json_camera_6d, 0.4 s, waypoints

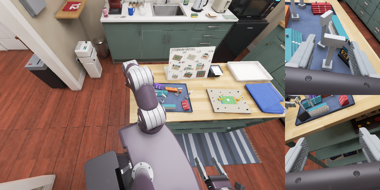R 340 350 565, -8 -59 80, 98 11 18, 94. L 96 4 867, 88 45 14, -34 81 -49, 62. Base. Head 67 60. Camera 851, 2 -51 -86
{"right": {"position": [0.340, 0.350, 0.565], "rotation": [0.197, -0.798, -0.570, 0.977, 0.113, 0.178], "gripper": 0.094}, "left": {"position": [0.096, 0.004, 0.867], "rotation": [0.329, -0.382, -0.864, -0.338, 0.806, -0.486], "gripper": 0.062}, "base": [0.000, 0.000, 0.000], "head": [1.177, 1.045]}

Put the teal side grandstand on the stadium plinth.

{"right": {"position": [0.340, 0.351, 0.564], "rotation": [0.197, -0.798, -0.570, 0.977, 0.114, 0.178], "gripper": 0.094}, "left": {"position": [0.126, -0.056, 0.832], "rotation": [0.510, -0.348, -0.787, -0.200, 0.841, -0.502], "gripper": 0.062}, "base": [0.000, 0.000, 0.000], "head": [1.175, 1.046]}
